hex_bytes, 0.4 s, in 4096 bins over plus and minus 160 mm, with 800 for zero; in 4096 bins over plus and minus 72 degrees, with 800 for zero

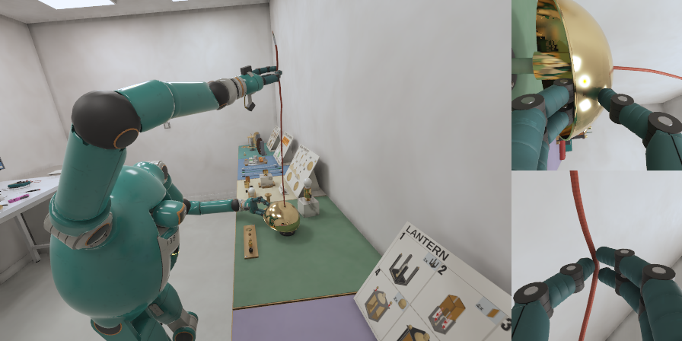R 69 -68 790, 75 -22 62, -66 -21 72, 1, tips 0 -11 147, 12 7 148, -12 8 148. L 12 527 1049, 76 -20 -62, -16 -98 12, 3, tips 0 9 145, 12 -11 147, -12 -12 147. Base. Camera 643, -3 30 95, 100 10 0

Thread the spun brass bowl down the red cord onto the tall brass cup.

8077FC8037FF8097F6FFF800800800800800800800800800800800800800800800FFF8008008008007EE80D800800800800800800
